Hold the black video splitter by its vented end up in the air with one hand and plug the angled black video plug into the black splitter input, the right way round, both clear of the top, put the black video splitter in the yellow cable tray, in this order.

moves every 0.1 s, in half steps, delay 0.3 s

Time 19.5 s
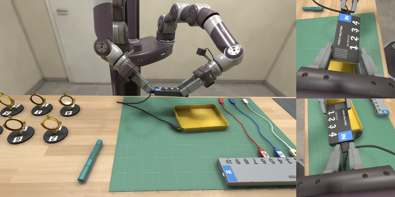C536 R507589382575562477496470405019e464491427 L537589382422560483503530595060e560530452

R496498502500500502540
R496498502500500502540
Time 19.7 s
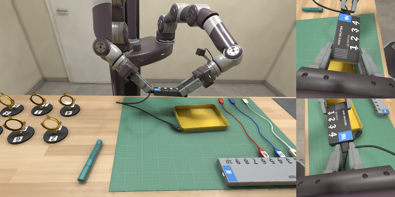C536 R506589382575562477496470405019e463491427 L537590382421560484503530595060e560531452

R498498504500500500540
R500498504498500500519
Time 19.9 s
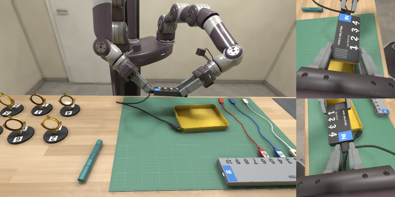C536 R506589382575563477496470405021e463491427 L537590382421560484503530595060e560531452

hold
hold
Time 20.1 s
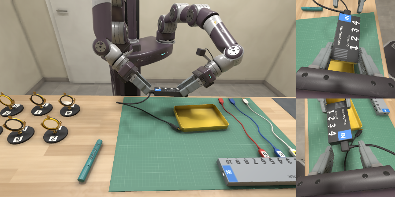C536 R506589382574563477496470405059e463491427 L537590382422560484503530595060e560530452

R504490508
R511480516
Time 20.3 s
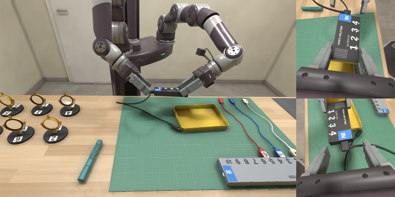C536 R506589382574563476496469405078e463491427 L537590382422560484503530595060e560530452

R525482517500498498500
R547496512
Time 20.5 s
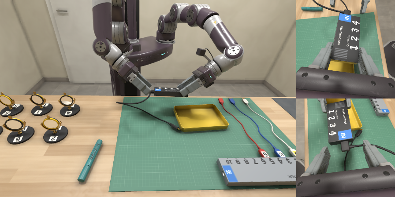C536 R506589382574563476496469405078e463491427 L537590382422560484503530595060e560530452

R550512504 L500496502
R538522498500498500500
